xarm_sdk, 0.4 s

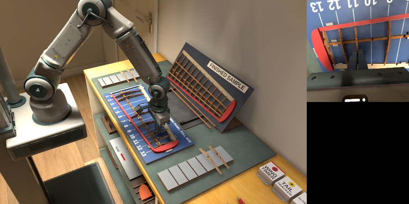R 446 -266 49, 1 0 -100, 1 100 0, 3. Base. Camera 66 -926 801, 37 69 -62, 89 -46 2
arm.set_servo_cartesian([446.0, -266.2, 48.8, 179.9, 0.3, 179.4])
arm.set_gripper_position(20)
base.move(0.0, 0.0, 0.0)

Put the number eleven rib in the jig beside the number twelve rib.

arm.set_servo_cartesian([444.0, -264.0, 46.2, 180.0, 0.1, 181.6])
arm.set_gripper_position(0)
